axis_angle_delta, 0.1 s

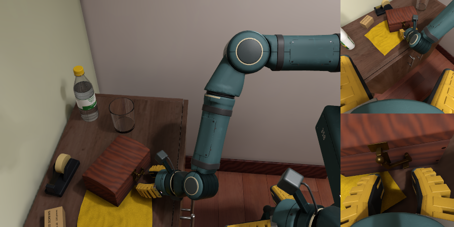R 653 -3 813, 76 -33 -56, -40 -92 -1, 40. L 424 229 1120, 66 -46 -60, -66 -74 -15, 87. Camera 527 502 1628, 8 -69 -72, -99 -12 0

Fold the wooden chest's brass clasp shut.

right position: 1.2 -0.7 -0.8; rotation: 0.56 0.83 0.00 2.1; gripper: 3.9
left position: 0.0 0.0 0.0; gripper: 8.7
